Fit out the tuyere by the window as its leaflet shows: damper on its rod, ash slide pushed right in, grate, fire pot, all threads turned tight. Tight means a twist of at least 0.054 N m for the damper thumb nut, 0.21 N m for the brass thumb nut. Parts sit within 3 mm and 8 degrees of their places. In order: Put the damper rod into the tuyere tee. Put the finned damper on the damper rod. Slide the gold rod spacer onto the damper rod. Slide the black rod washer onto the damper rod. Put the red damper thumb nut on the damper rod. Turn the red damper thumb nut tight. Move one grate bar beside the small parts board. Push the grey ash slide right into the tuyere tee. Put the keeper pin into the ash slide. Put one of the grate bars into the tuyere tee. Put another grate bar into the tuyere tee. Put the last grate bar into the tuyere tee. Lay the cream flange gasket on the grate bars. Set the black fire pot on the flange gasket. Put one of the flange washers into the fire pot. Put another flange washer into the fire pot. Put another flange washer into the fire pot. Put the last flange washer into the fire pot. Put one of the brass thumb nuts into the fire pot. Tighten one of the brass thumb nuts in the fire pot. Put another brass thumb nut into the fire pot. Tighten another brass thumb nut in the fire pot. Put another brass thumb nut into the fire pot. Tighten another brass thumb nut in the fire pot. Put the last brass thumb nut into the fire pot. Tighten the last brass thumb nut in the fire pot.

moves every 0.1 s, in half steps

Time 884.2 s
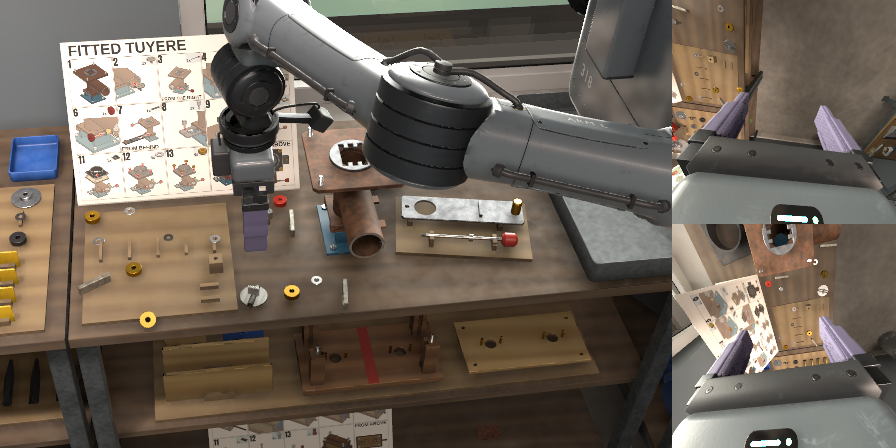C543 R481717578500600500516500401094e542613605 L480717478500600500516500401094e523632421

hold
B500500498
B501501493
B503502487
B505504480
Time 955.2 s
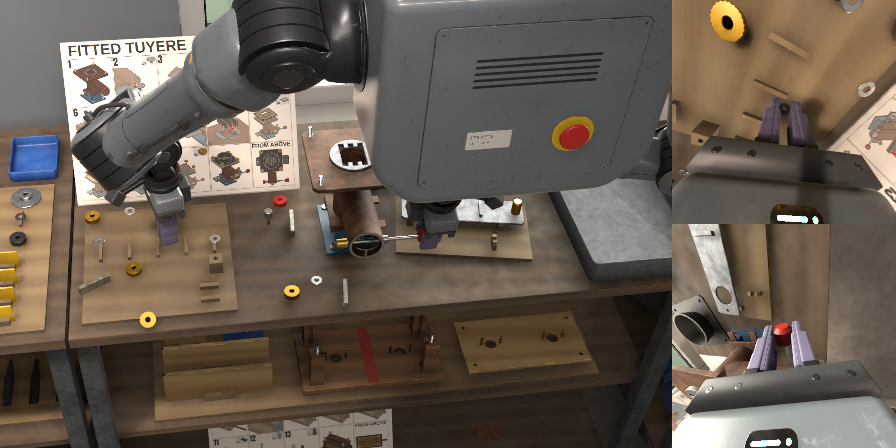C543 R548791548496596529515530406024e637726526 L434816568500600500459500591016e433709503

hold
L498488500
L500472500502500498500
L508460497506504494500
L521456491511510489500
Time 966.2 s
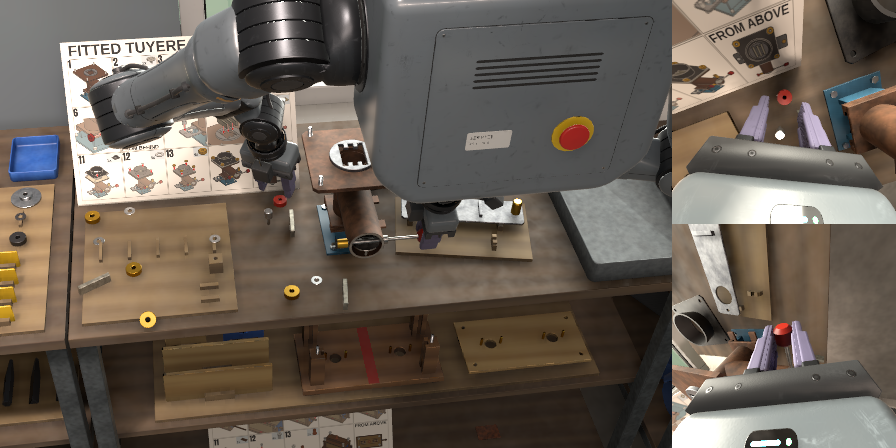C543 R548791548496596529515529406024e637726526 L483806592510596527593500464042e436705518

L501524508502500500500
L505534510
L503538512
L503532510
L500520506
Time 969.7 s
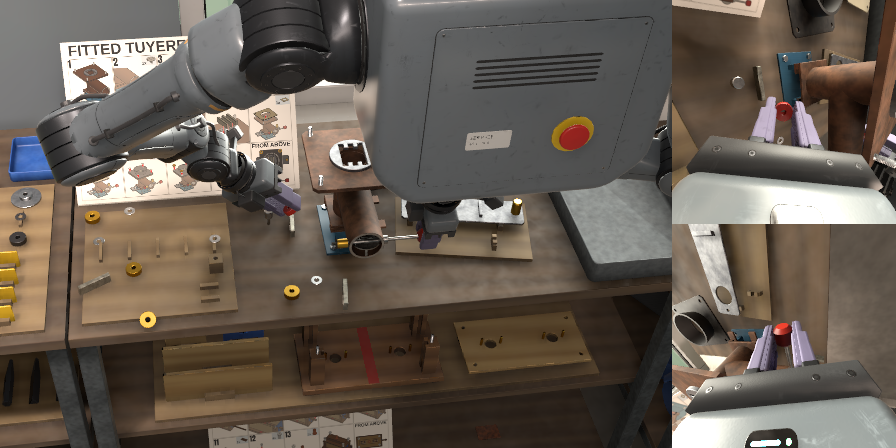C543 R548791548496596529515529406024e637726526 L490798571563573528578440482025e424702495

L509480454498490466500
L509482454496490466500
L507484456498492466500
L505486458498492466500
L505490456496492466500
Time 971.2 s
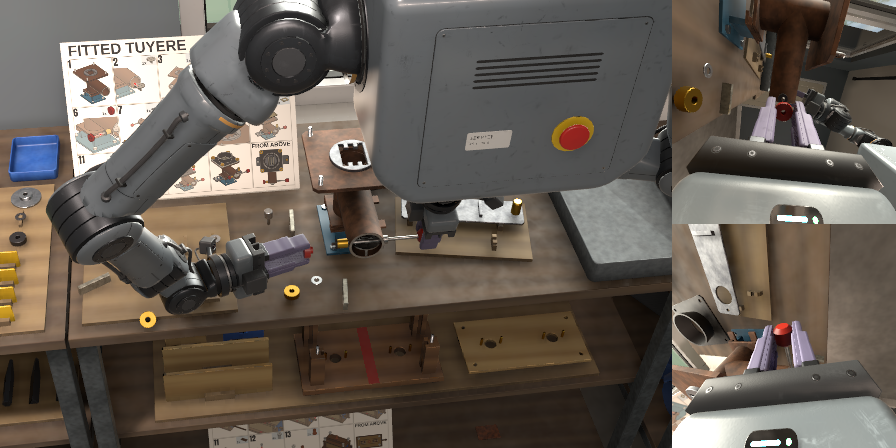C543 R548791548496596529515529406024e637726526 L498790537590500544500400500025e432712471

L512500503
L504500500500500500500
hold
hold
hold
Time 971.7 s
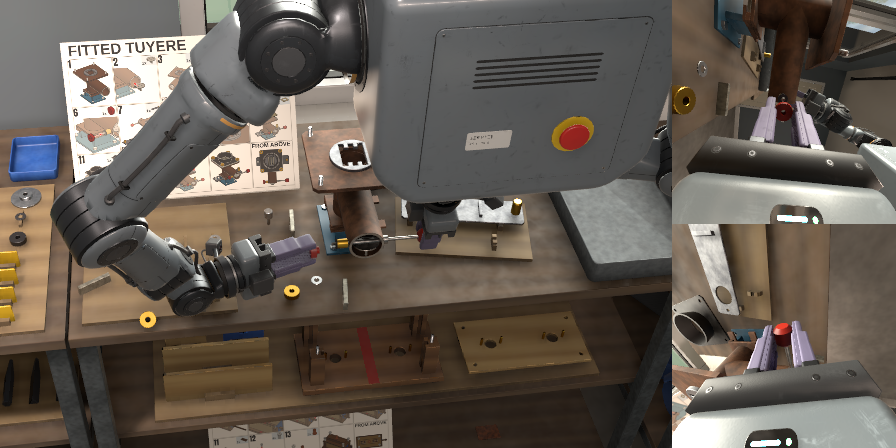C543 R548791548496596529515529406024e637726526 L500790538590500544500400499025e433713471

hold
hold
hold
hold
hold
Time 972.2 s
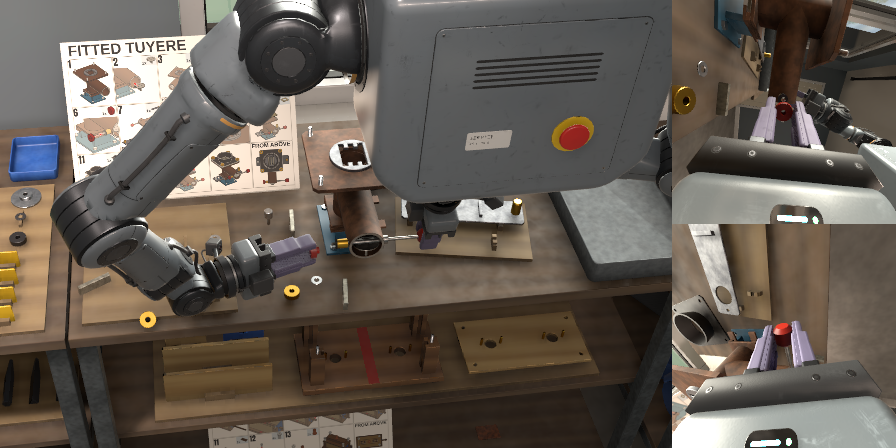C543 R548791548496596529515529406024e637726526 L500790538590500544500400500025e433712471

L507500510500502500500
L519500519500504500500
L521498519500506500500
L517498509
L516500505
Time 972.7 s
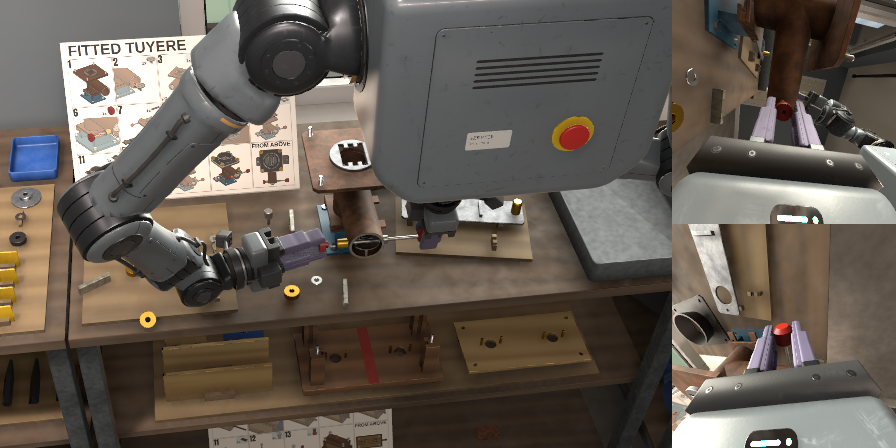C543 R548791548496596529516529406024e637726526 L504789541591500541500400499025e434714475

L514500503
L506500502
hold
hold
L502498500506500502500
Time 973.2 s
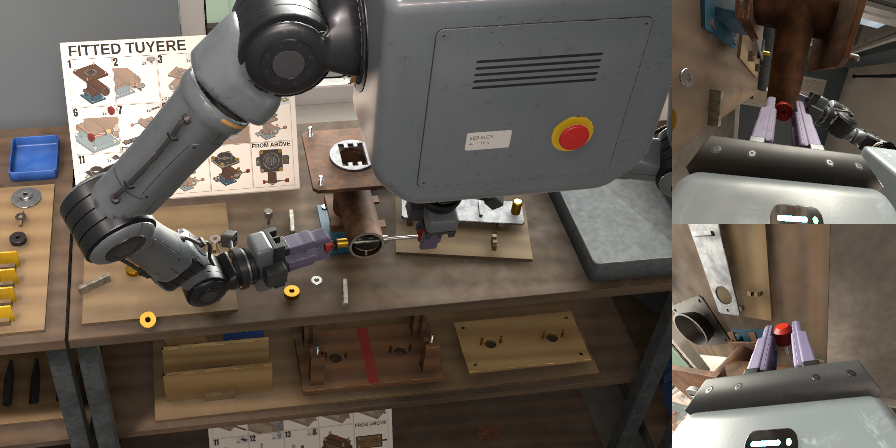C543 R548791548496596529515529406024e637726526 L506790542591500542500400500025e435715475

L502498500512500503500
L502498500522500505500
L502498500530500506500
L502498500534500506500
L502498500536500506500
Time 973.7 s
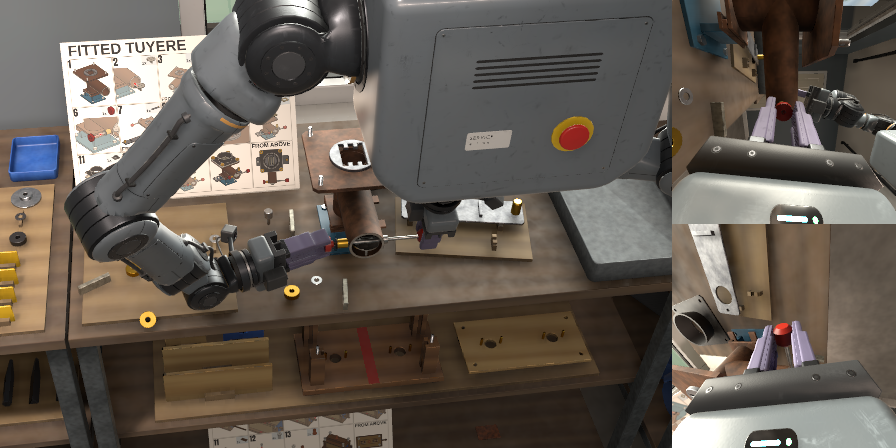C543 R548791548496596529515530406024e637726526 L506789541591494541503403478025e436715477

L502500500538500506500
L502498500538500508500
L502498500536500508500
L502500500536500506500
L502500500538500506500
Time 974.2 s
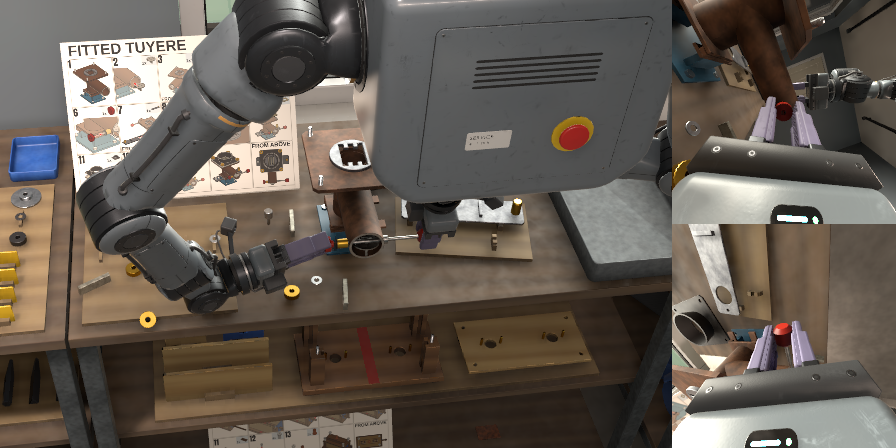C543 R548791548496596529515530406024e637726526 L506789541592485537508416446025e438717482

L502500500536500508500
L502500500534500508500
L502500500530500506500
L502500500522500505500
L502500500514500503510
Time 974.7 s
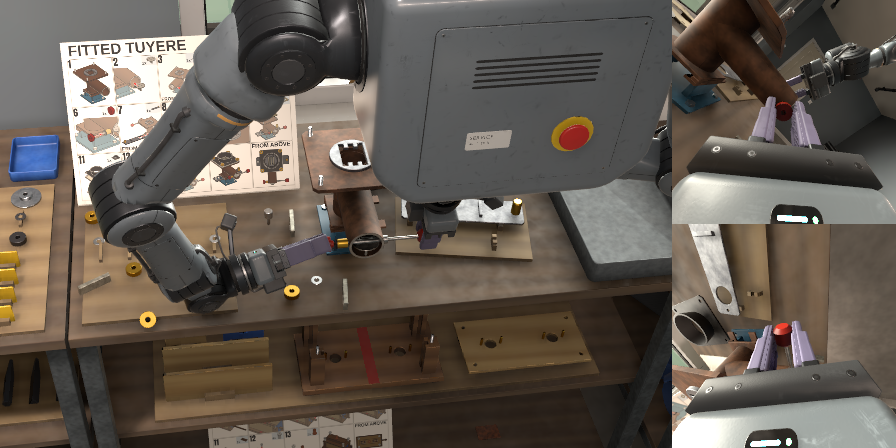C543 R548791548496596529515530406024e637726526 L506789541593479532512436424025e440719486

L502500500506500502506
hold
hold
hold
hold
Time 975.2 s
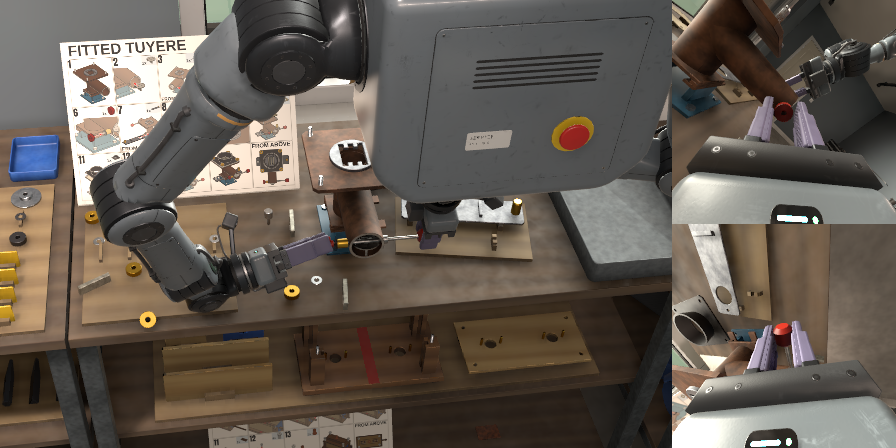C543 R548791548496596529515529406024e637726526 L506789541593479531512438423031e440719487

hold
hold
hold
hold
hold
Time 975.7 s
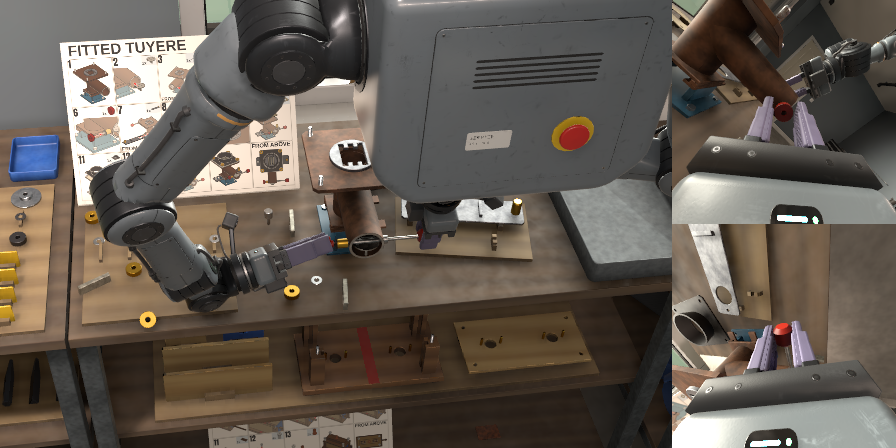C543 R548791548496596529515530406024e637726526 L506789541593479531512438423031e440719487

hold
hold
hold
hold
hold
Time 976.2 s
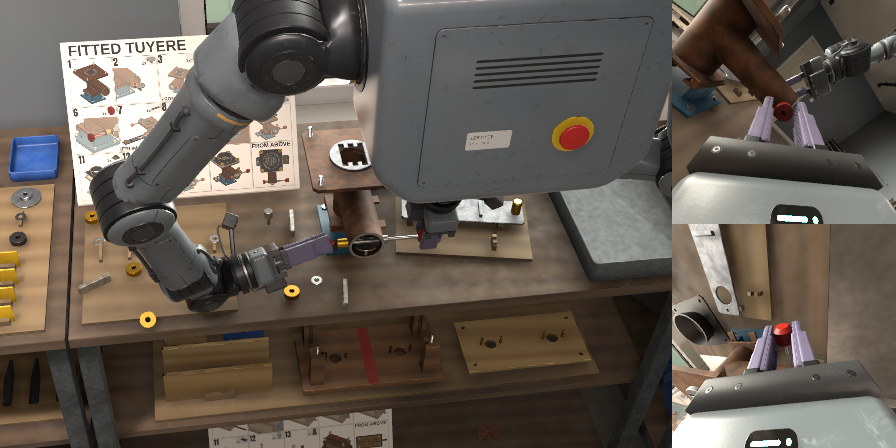C543 R548791548496596529515530406024e637726526 L506789541593479531512438423031e440719487

hold
hold
hold
hold
hold
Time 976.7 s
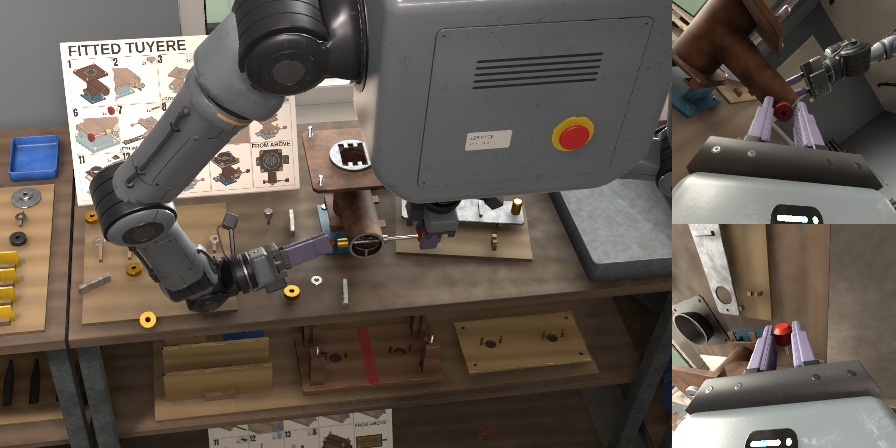C543 R548791548496596529515530406024e637726526 L506789541593479531512438423031e440719487

hold
hold
hold
hold
hold
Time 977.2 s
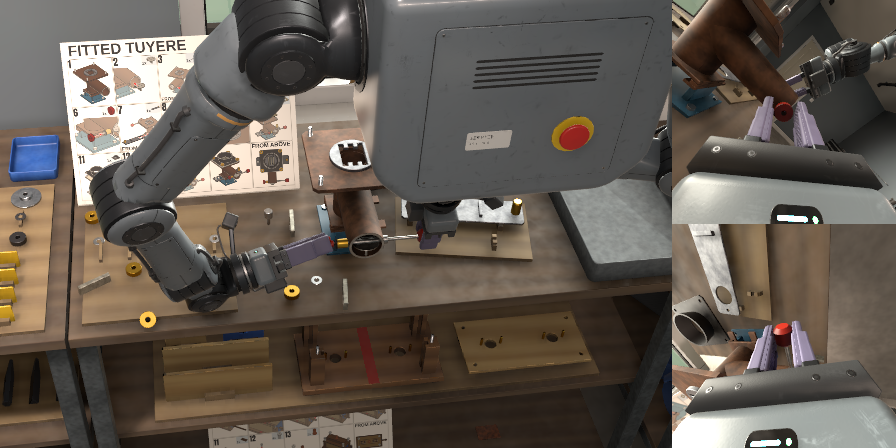C543 R548791548496596529515530406024e637726526 L506789541593479531512438423031e440719487

hold
hold
hold
L482500497
L468498494498500498500
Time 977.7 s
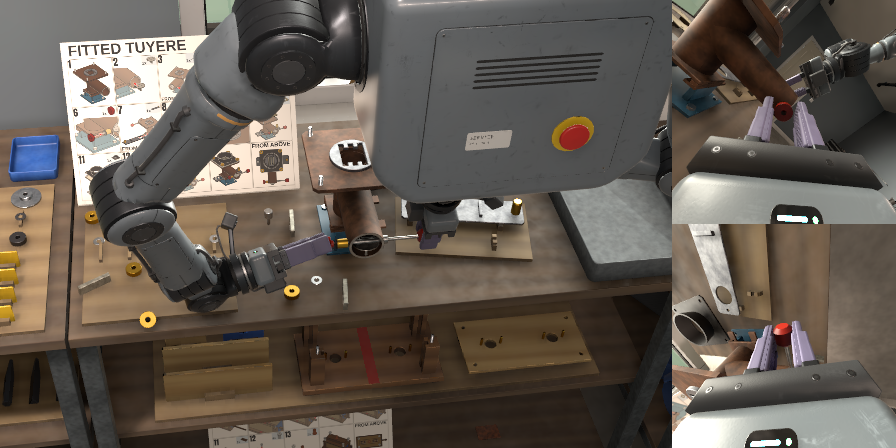C543 R548791548496596529515529406024e637726526 L506789541593479531512438423031e440719487

L468486496488500495500
L476472496476502494500
L484464497468504492500
L490462499465504490500
L496462500465504490500
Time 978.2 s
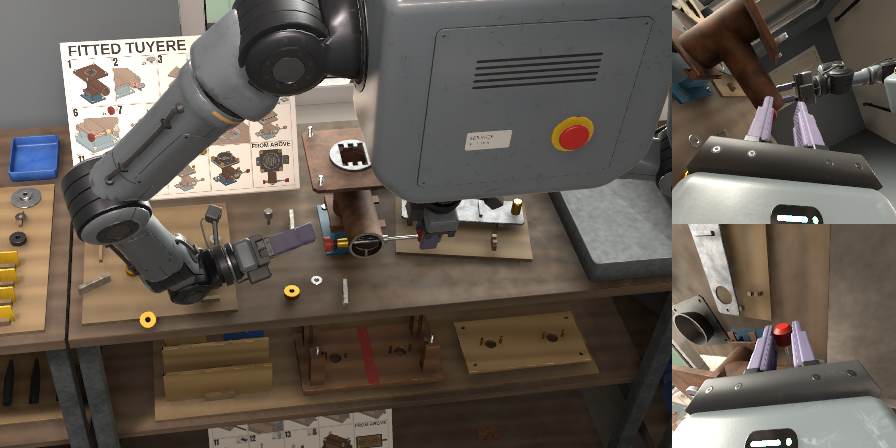C543 R548791548496596529515530406024e637726526 L500781540592481534506421439031e432713481

L494462500464504492500
L496462500464504492500
L498462500465504490500
L498462500465504490500
L498462500464504492500e488480467
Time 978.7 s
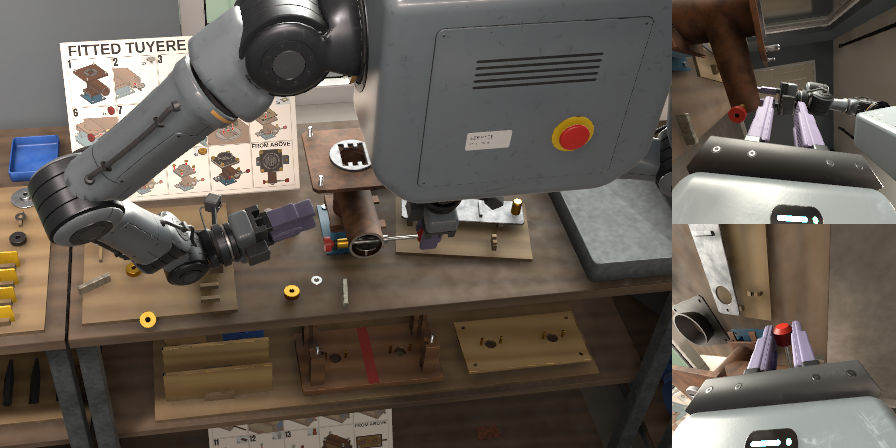C543 R548791548496596529515530406024e637726526 L499771540592486536497405470031e426705473

L498462500464504492500
L498462500465504490500
L498462500467504490500
L498466500467504490500
L498468500465504490500
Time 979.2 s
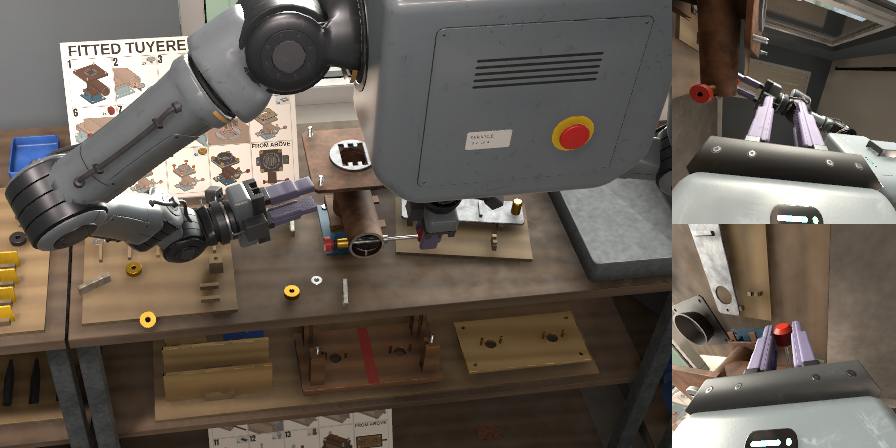C543 R548791548496596529515530406024e637726526 L499760541593490537488401504031e423700465

L498470500465504490500
L498472500464504492500
L498476500464504492500
L496480500465504490500
L498484500465504490500
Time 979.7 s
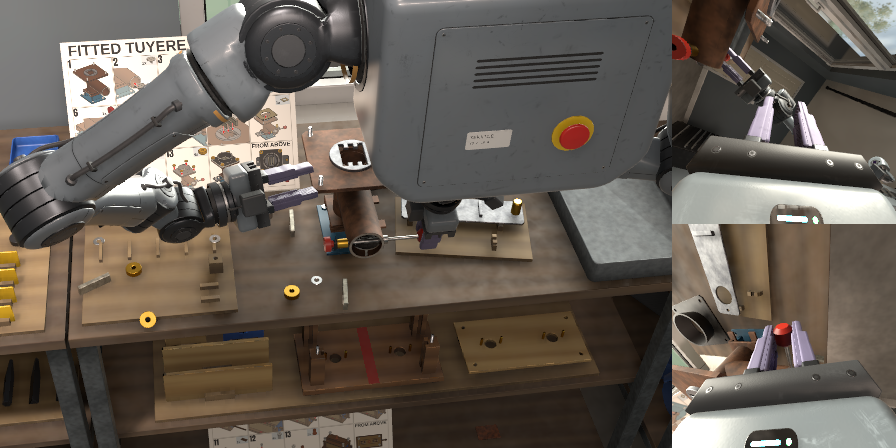C543 R548791548496596529515530406024e637726526 L499753541593495536481410538031e420695462

L498490500467504490500
L498496498466504492500
L498498500464504492500
L498504500465504490500
L498510500465504490500
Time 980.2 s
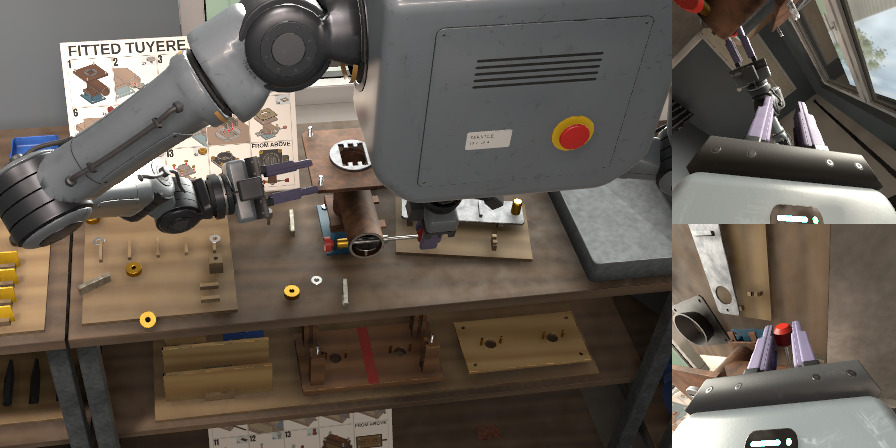C543 R548791548496596529515530406024e637726526 L499752540594499533476430567031e420695461

L498514500464504492500
L498518500464504492500
L498522500465504490500
L498524500467504490500
L498528498466504492500
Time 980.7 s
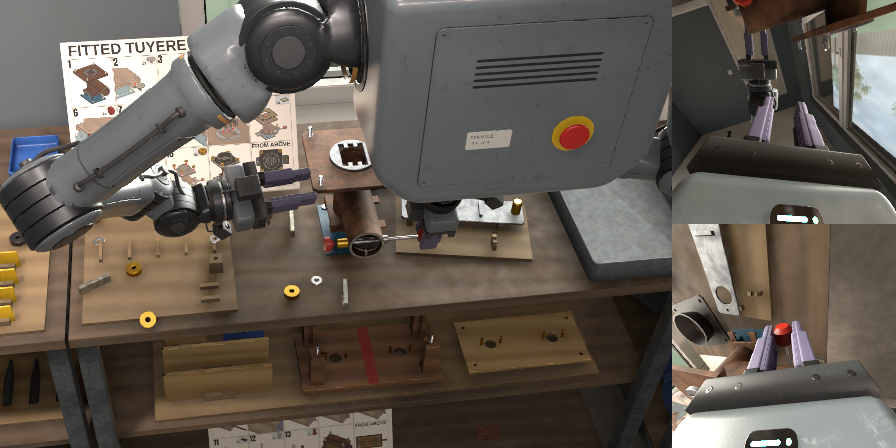C543 R548791548496596529515530406024e637726526 L499758541596501529474459587031e422699464

L500532498464504492500
L500534500464504492500
L500538498464506492500
L498538498464506492500
L498538500464504492500
